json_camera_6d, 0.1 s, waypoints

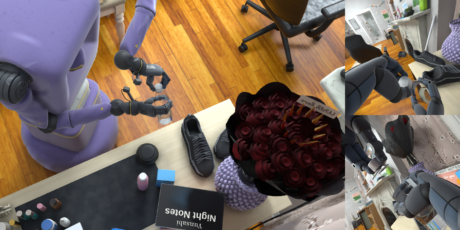R -28 -59 1585, 84 -42 35, 54 58 -61, 34, tips 16 19 105, 26 69 106, 7 69 106. L -53 -112 1505, 14 64 75, -88 42 -20, 22, tips 17 -18 105, 26 -56 107, 7 -56 107. Camera 2337, 8 -38 -92
{"right": {"position": [-0.028, -0.059, 1.585], "rotation": [-0.054, -0.697, -0.715, 0.541, 0.581, -0.608], "gripper": 0.034, "thumb": [0.016, 0.019, 0.105], "index": [0.026, 0.069, 0.106], "middle": [0.007, 0.069, 0.106]}, "left": {"position": [-0.053, -0.112, 1.505], "rotation": [0.448, 0.638, -0.626, -0.883, 0.424, -0.200], "gripper": 0.022, "thumb": [0.017, -0.018, 0.105], "index": [0.026, -0.056, 0.107], "middle": [0.007, -0.056, 0.107]}}

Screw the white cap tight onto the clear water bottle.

{"right": {"position": [-0.028, -0.061, 1.584], "rotation": [-0.054, -0.703, -0.709, 0.541, 0.576, -0.612], "gripper": 0.020, "thumb": [0.017, 0.042, 0.098], "index": [0.026, 0.050, 0.101], "middle": [0.007, 0.060, 0.104]}, "left": {"position": [-0.052, -0.110, 1.506], "rotation": [-0.060, 0.766, -0.640, -0.988, 0.045, 0.147], "gripper": 0.008, "thumb": [0.020, -0.048, 0.096], "index": [0.026, -0.036, 0.097], "middle": [0.007, -0.045, 0.102]}}
